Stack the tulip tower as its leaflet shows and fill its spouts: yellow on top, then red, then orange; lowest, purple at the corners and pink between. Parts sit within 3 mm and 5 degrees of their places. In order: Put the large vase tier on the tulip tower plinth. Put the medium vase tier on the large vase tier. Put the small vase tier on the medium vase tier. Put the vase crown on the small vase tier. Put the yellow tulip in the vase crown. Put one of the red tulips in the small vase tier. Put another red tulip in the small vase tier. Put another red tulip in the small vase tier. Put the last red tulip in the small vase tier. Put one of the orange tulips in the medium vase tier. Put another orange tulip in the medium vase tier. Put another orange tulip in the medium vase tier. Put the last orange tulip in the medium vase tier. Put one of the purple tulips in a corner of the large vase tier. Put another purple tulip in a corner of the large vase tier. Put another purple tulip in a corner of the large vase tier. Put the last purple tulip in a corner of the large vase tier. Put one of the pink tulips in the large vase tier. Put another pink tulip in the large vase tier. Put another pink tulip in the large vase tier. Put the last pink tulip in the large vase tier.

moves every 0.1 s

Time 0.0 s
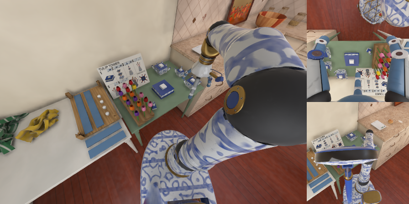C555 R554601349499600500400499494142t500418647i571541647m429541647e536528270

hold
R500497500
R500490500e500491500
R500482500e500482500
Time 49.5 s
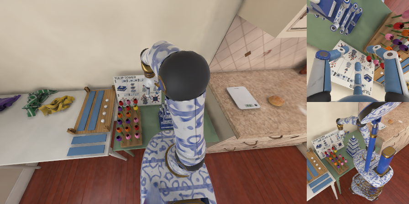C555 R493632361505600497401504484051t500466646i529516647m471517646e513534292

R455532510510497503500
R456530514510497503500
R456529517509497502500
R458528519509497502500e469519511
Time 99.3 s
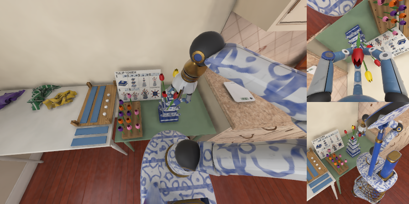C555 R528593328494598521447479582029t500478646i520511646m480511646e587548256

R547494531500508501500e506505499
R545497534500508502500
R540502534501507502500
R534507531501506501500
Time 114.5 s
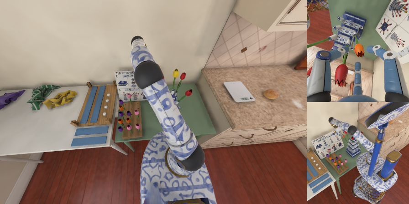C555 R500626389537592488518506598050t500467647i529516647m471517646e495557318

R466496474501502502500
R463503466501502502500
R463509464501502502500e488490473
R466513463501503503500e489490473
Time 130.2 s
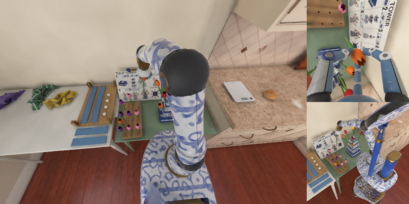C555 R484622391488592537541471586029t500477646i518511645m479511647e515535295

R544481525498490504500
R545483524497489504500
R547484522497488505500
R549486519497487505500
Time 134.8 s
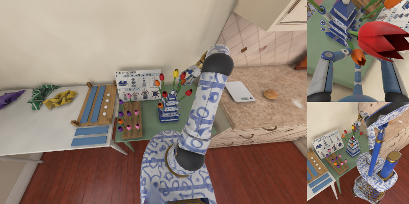C555 R555636393449586496482494598032t500476646i521512646m479513646e553555326

R501497500t500497500i502501500m498501500
R504490501t500492500i507504500m493504500
R508482502i507504500
R512475503
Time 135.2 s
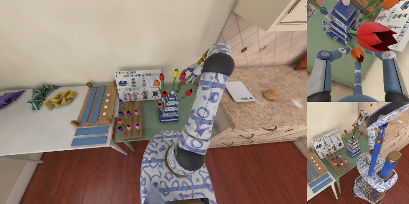C555 R557632393449586496482494598045t500469646i526515646m474516646e553555326

R513469505500499499500t500498500i503502500
R511461506500497497500m499500500
R506454507500495496500
R492453507500494495500
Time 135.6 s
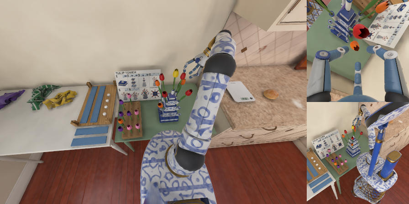C555 R561615396453588494478495597050t500467646i529517646m471517647e555556326

R476458506500494494500
R461469505500494494500
R452480503500494495500
R448489501500495495500
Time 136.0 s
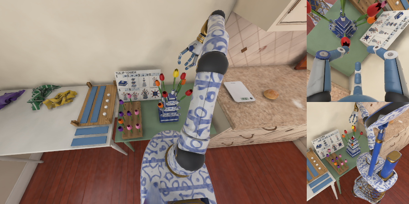C555 R547602398462592490469497595050t500467646i529517646m471516647e547554327

R446494499500495495500
R446497497500495496500
R447500495500496496500
R447503492500496496500
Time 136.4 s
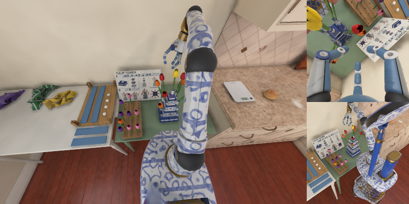C555 R524601397469594488462500593050t500467646i529517646m471516647e535550324

R447505490501496497500
R449507488501496497500
R450508486500496496500
R450510485500496496500e475495490
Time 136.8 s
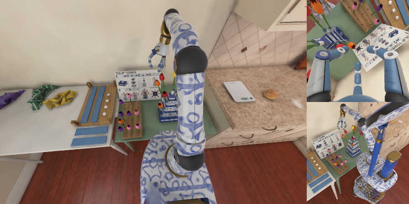C555 R501604392476596486457502590050t500467646i529517646m471516647e525547319

R451512483500496497500e476495488
R453513480500497498500
R455514477500497497500
R456514474500497497500
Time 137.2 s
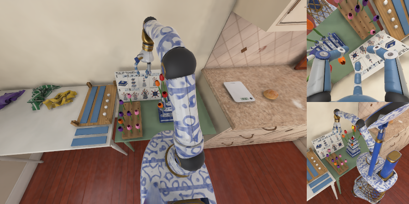C555 R481610383481597485452504588050t500467646i529517646m471516647e515545314

R458514471501498498500
R461514468501498499500
R464515465500498499500
R466515462
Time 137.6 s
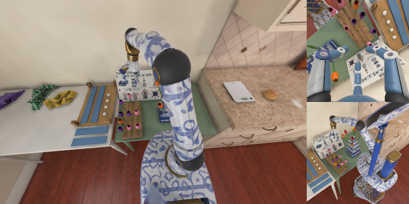C555 R463616370484598485450505586050t500467646i529517646m471516647e510542307

R469516460500499500500
R473517458500499500500
R476519458
R478524460500499499500
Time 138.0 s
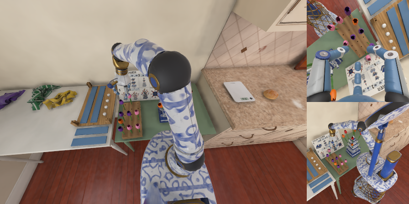C555 R451624352485598485449505586050t500467646i529517646m471516647e508539299

R479529463
R481535467500498498500
R484540472500497498500
R487544477500497498500
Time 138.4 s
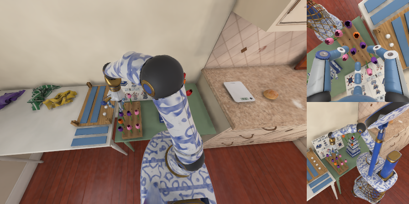C555 R443639338489598485447507584050t500467646i529517646m471516647e502540297

R491544483500497498500
R494535489500498498500
R497525494500498499500
R499513497
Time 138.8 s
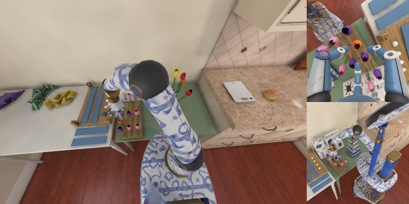C555 R440655332492598484444509583050t500467646i529517646m471516647e496545300

R500504499500500500500
hold
hold
R501510499m501500500
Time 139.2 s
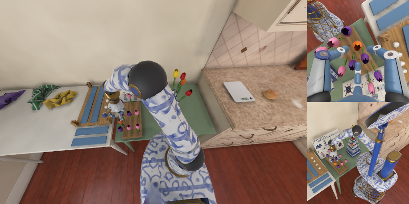C555 R440657332492598485444509583050t500467646i529517646m471516647e495545300

R500520497t500504499i495497499m505497499
R499526495t500502500i499499500m502499500
R499526495i498499500m502499500e488510503
R499522496t500504499i494497498m506497498
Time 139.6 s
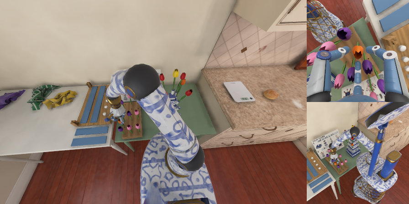C555 R440667330493598484444509583045t500469646i527515646m474515646e491549303

R499517497t500500501i499500500m501500500
R500510499t500503499i496498499m504497499
R500503500t500499501i502501502m497501502
Ri502501501m497501501
hold
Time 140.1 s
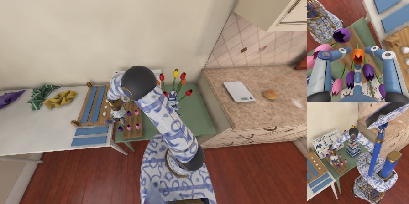C555 R439671330492599485444509583042t500470647i525515646m475514647e489551304

Rt500502500i498499500m503499500
R500499500t500508500i493496500m508495500
Rt500512500i490494500m510494500
R500498500t500512500i490494500m510494500
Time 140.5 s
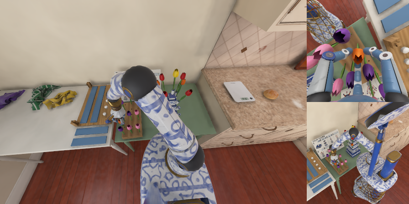C555 R439671330492599485444509583030t500477648i520512647m481511648e489551304

Rt500501499i498499499m503499499
R500499500t500503496i494496495m507496495
R500497500t500507495i489493493m511493493
R500490500m510494494
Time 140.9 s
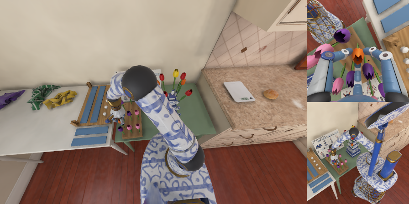C555 R439670330492598484444509583028t500477646i520511646m482510646e489550303

R501482500
R501474500t500507498i492495497m508496497
R500470500t500505498i494496497m506497497
R500474500i493496497
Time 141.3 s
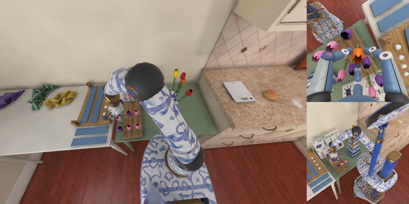C555 R439658330492598485444508583029t500477646i520511646m481510646e493546300

R500481500t500507497i492495496m508496496
R500490500i491495496
R500496500
hold
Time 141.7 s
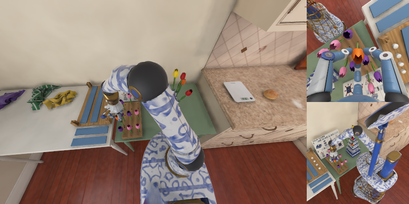C555 R439655330492598485444509583029t500477646i520512646m482510646e495544298

hold
R501486500
R502470499501499501500
R506457497502499501500
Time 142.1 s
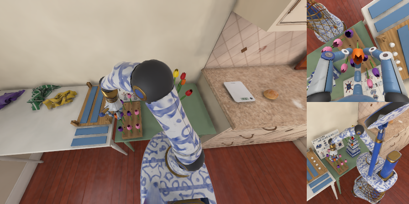C555 R440646329491599486443507582029t500477646i520512646m482510646e498541296

R510451495502499501500t500508497i490494495m509495496
R514449494501499501500
R519450492501499501500
R525454489501499501500i491494496
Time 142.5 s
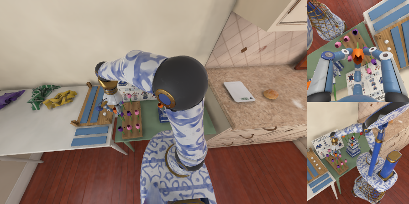C555 R447624326489599488442503582028t500477646i519512646m481510646e510534286

R531458486
R536463483
R540467482499499499500
R543471482500499499500
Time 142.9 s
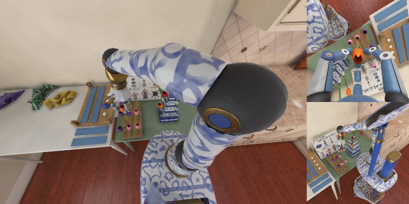C555 R462609319488599489442502581028t500477646i519511646m481510646e526529274

R545474483500499500500
R547477484501498501500
R549480486501498501500
R551483487502498501500e539508468
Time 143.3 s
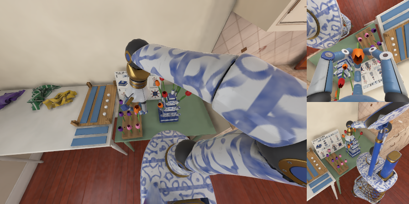C555 R483599313486599491440499580028t500477646i519511646m481510646e543529259

R552486489502497502500
R554490492503496503500
R554494495504496503500
R555497499504496503500
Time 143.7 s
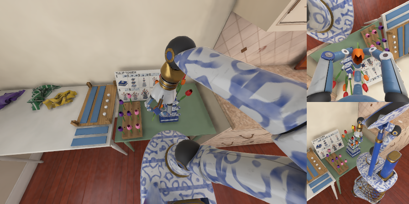C555 R505595310480598496436490576028t500477646i519511646m481510646e559535244

R555500504504496503500
R553505511504497503500i491493496m510496496e520514485
R552508516503497502500e517510493
R550511521503497502500
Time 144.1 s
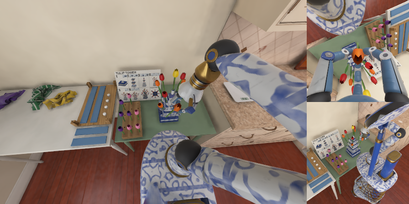C555 R528598315473596500433482572028t500477646i520511646m482511646e568542237

R547514524503497502500
R544517528503498501500
R542518531503498500500
R541519532503498500500e506495524
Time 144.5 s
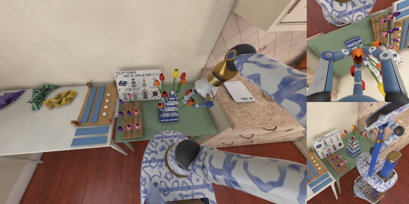C555 R547605326470595502432477569028t500477646i520511646m482511646e571541242

R539520532503498501500e509497527
R536521531503499501500e510498529
R531521528502499500500e511501527
R521518520502499500500e509502519
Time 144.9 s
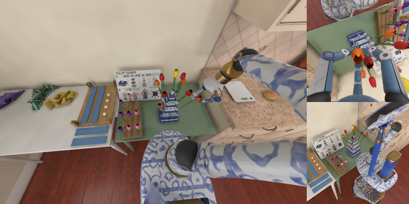C555 R561614338467594503431473567028t500477646i520511646m482511646e576540255

R510514512i490494495m508495496e505502511
R502510506
R498509503
R498508502
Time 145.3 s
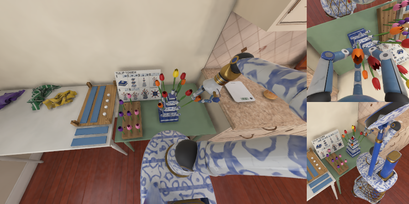C555 R562618341467594504431473567028t500477646i520511646m482510646e578541258

R498507502
hold
R499501501
hold
R500500500
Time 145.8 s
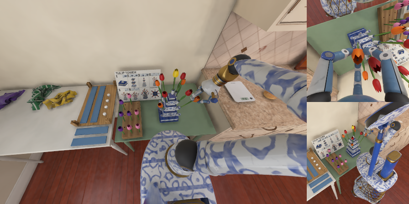C555 R561620341467594505431473567028t500477646i520511646m482510646e578541259

R500500500
R498502502500500499500
R496504505500500498500
R496505505
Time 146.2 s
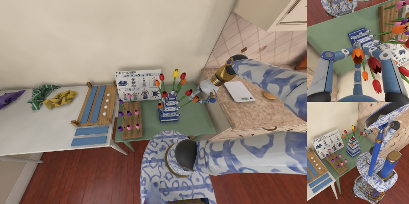C555 R560621343469595505430474567028t500477646i520511646m482510646e578541260

R497506504
R498507503
R498509503
R498512502501500500500
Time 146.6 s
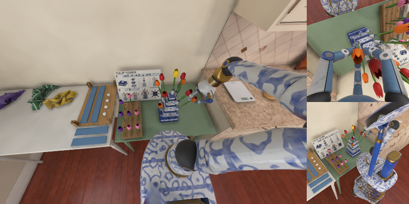C555 R559625344469595505430474567028t500477646i520511646m482510646e578541263

R499515501502501501500
R499518500503500502500
R498520501503500503500
R498517502
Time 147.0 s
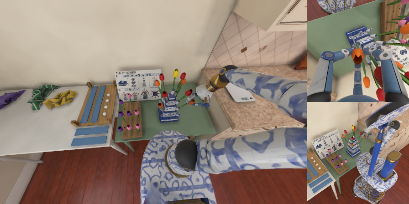C555 R559633345466594508432469566028t500477646i520511646m482510646e582543264

R498512501501500501500
R499506501
hold
hold
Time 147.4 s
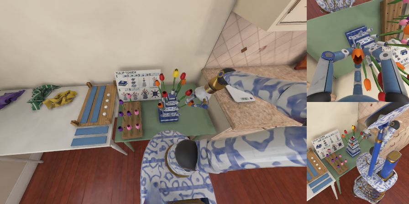C555 R558635345465593509432469566028t500477646i520511646m482510646e583544265

hold
hold
R499501500
R499503501
R499503501
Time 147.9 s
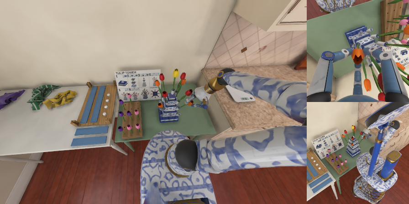C555 R558636345466593509431469566028t500477646i520511646m482510646e583544265

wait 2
Rt500504499i495497498m504498499
R500500500t500500501i499500500m500500501
Rt500499500i501500500m499500500
R500499500t500499500i501501500m499501500
Rt500498499i502501500m498501499
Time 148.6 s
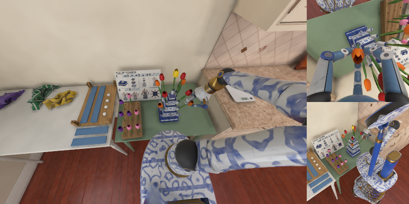C555 R558635345466593509432469566032t500475646i522512646m480511646e583544265

R501498500t500497500i502501500m498502500
R503490498t500492500i507504500m492505500
R506481497
R509473496500501500500
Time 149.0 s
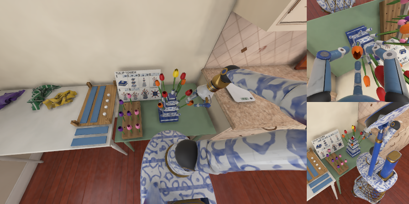C555 R560630344466594509432469566047t500468646i528516646m473515646e582544263

R510467495m497502500
R508459492500502499500
R504453488501503498500
R492453484501504498500
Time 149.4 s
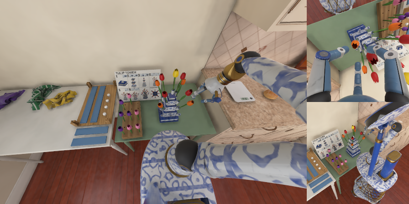C555 R562611340468594512434469568050t500467646i529516646m471516646e576541254

R479459482501503499500
R465471481500502500500
R456482482500502500500e492502480
R451492485500502500500e494501486
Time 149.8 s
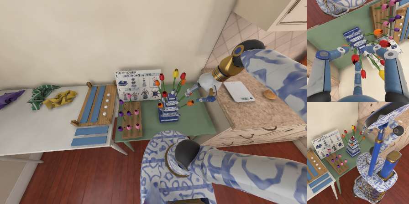C555 R547600333471595514436470570050t500467646i529516646m471517646e569540243

R448500489500502500500e493499492
R447506492500502500500e492497497
R447509493500502500500e491496501
R447512495501503500500e490494505
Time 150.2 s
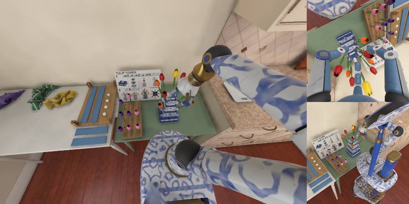C555 R524603330473595516438471572050t500467646i529516646m471517646e565538241

R448514496501503500500
R448515497501503500500
R448516498501503500500
R449517498501503500500
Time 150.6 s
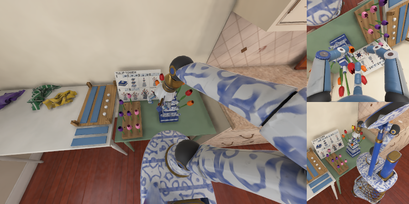C555 R502610329477596518441471575050t500467646i529516646m471517646e558534247

R449517499501503500500
R449518499502503500500
R449519499502503500500
R449520500501503500500
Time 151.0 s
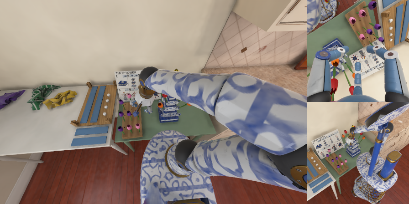C555 R481618329480596521444471578050t500467646i529516646m471517646e546529257

R450520501501504499500
R450521501502504499500
R450522501502504499500
R452525502502505499500
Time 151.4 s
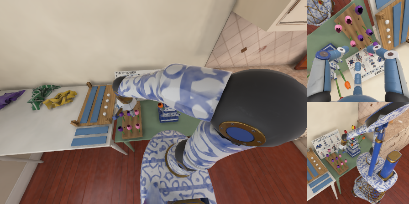C555 R460628330485596524448472581050t500467646i529516646m471517646e529528270

R454528504503506499500
R458533507503507498500
R463538509503507498500e450516525
R471542511503506498500e452519520
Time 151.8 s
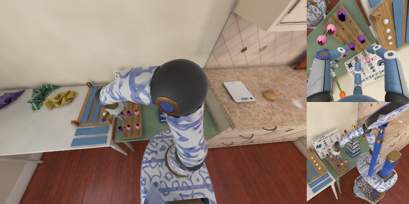C555 R443643333492596528455471585050t500467646i529516646m471517646e509533283

R479542512502505499500e458520516
R488535510502504500500e469517512
R494525508e480512508
R498513504e490507504
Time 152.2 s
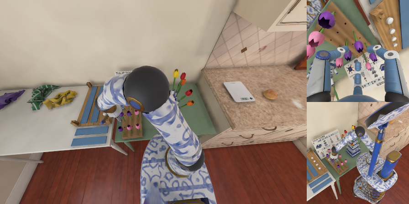C555 R439656337495595530459470586050t500467646i529516646m471517646e495541289

hold
R501500500500500500500
hold
R500500500
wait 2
